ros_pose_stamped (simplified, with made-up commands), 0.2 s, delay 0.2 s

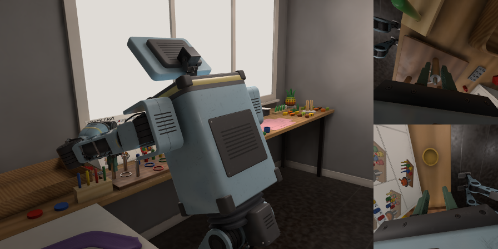R 448 -351 93, 0 1 -100, -99 -12 0, 33. L 521 155 77, 0 -1 -100, 99 17 0, 27. Base. Camera -692 778 584, 71 -67 -22, -69 -72 -4
right_pose: {position: {x: 0.4477, y: -0.3513, z: 0.0933}, orientation: {x: -0.748, y: 0.664, z: 0.004, w: 0.001}}
right_gripper: {position: 0.0332}
left_pose: {position: {x: 0.5207, y: 0.1549, z: 0.0774}, orientation: {x: 0.646, y: 0.764, z: -0.004, w: 0.003}}
left_gripper: {position: 0.0272}
base: {forward: 0.0000, left: 0.0000, turn_left: 0.000}

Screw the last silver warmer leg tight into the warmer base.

left_pose: {position: {x: 0.5206, y: 0.1550, z: 0.0773}, orientation: {x: 0.646, y: 0.764, z: -0.004, w: 0.003}}
left_gripper: {position: 0.0122}
base: {forward: -0.0001, left: 0.0000, turn_left: 0.000}
